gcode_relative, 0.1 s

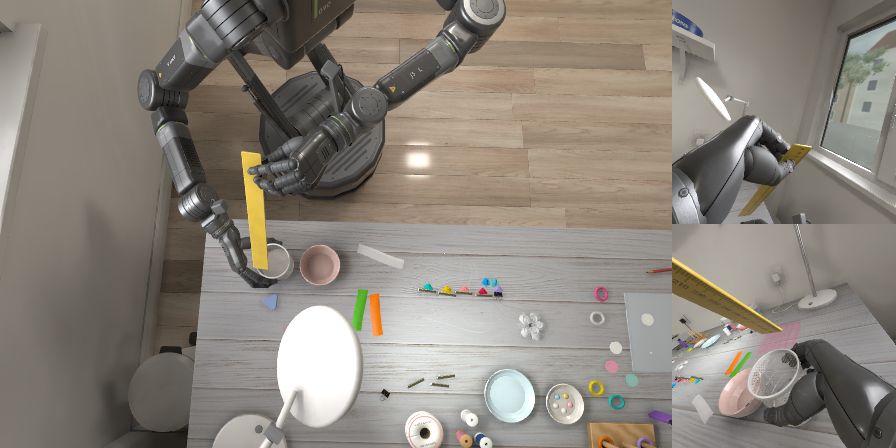R 380 -492 63, 67 55 -50, 64 -77 0, 75, tips 15 3 125, 21 92 125, 4 94 125, -12 91 122, -27 89 109. L 302 -400 376, -49 -81 -31, -60 58 -55, 0, tips 17 -38 124, 23 -51 126, 4 -53 125, -12 -53 121, -27 -50 109. Camera 563 -466 1056, -15 14 -98, 69 73 0

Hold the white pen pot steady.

T1 G91 G1 X0.0 Y0.0 Z0.0 A0.0 B0.0 C0.0 S59.9
T2 G91 G1 X1.6 Y-1.8 Z-0.3 A1.6 B0.6 C0.3 S0.0
